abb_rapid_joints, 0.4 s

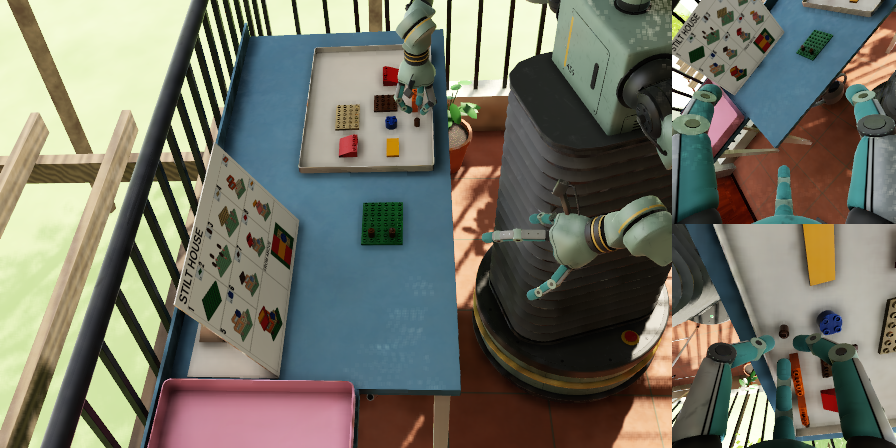R joints 69 65 -82 128 -137 105 -90, 367 -301 66, 0 0 -100, 50 -87 0, 26, tips 0 -21 147, 18 10 147, -18 10 146. L joints -10 67 42 128 -108 94 -132, 386 366 279, 57 -51 -64, -68 -73 -2, 142, tips 0 82 147, 71 -41 147, -71 -41 147. Torso joints 303. Base. Camera 805 1111 1332, -9 -65 -76, -97 23 -9
T_ROB_R: MoveAbsJ [68.9,64.9,-81.7,127.8,-136.7,104.8,-90.3], vmax, fine, tool0;
T_ROB_R: g_MoveTo 25.5;
T_ROB_R: Set_thumb [0.0,-21.0,146.5];
T_ROB_R: Set_index [17.7,10.3,146.6];
T_ROB_R: Set_middle [-18.2,10.3,146.2];
T_ROB_L: MoveAbsJ [-10.1,66.9,42.3,128.3,-107.7,94.4,-131.6], vmax, fine, tool0;
T_ROB_L: g_MoveTo 142.1;
T_ROB_L: Set_thumb [0.0,82.0,146.6];
T_ROB_L: Set_index [71.1,-41.0,146.5];
T_ROB_L: Set_middle [-71.1,-41.0,146.5];
Set_torso [303.0];
Set_base [0.0,0.0,0.0];

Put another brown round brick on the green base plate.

T_ROB_R: MoveAbsJ [64.7,63.4,-83.1,125.7,-139.7,100.5,-88.8], vmax, fine, tool0;
T_ROB_R: g_MoveTo 25.4;
T_ROB_R: Set_thumb [0.0,-21.1,146.5];
T_ROB_R: Set_index [17.2,10.3,146.1];
T_ROB_R: Set_middle [-18.3,10.2,146.1];
